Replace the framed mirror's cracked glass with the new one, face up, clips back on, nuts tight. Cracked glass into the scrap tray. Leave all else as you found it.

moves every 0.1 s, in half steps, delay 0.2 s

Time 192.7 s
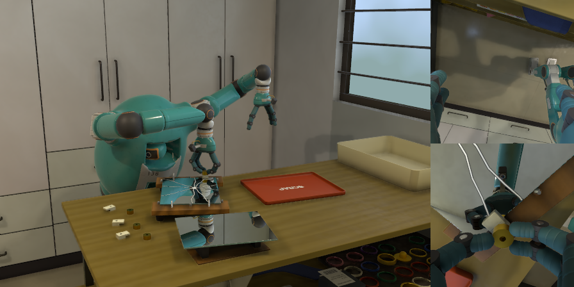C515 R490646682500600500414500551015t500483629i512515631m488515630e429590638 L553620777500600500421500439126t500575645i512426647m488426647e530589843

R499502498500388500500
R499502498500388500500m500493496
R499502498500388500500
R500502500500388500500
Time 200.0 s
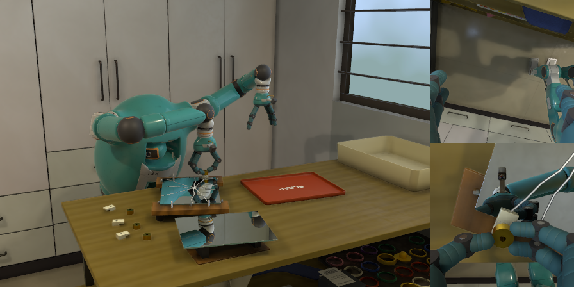C515 R490646682500600500417500444015t500483629i512516631m488514630e430594638 L553620778500600500421500439126t500575645i512426647m488426647e530589843

R503500495500390500500i500491495e499504498
R505500496500388500500
R505500496500388500500t500507496
R503500497500388500500
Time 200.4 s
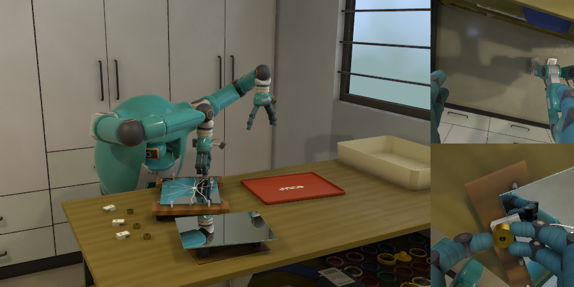C515 R489646682500600500486500401015t500482629i512516631m488514630e430596638 L553620777500600500421500439126t500575645i512426647m488426647e530589843

R504500499500388500500
R503500500500388500500t500508496
R503500500500388500500
R501500502500388500500
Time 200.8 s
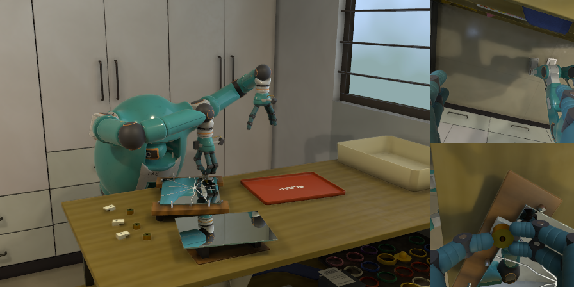C515 R490646681500600500564500423015t500482629i512516631m488514630e430599637 L553620777500600500421500439126t500575645i512426647m488426647e530589843

R501500502500388500500
R501500502500388500500
R501500502501394502500
R500496503500434503500
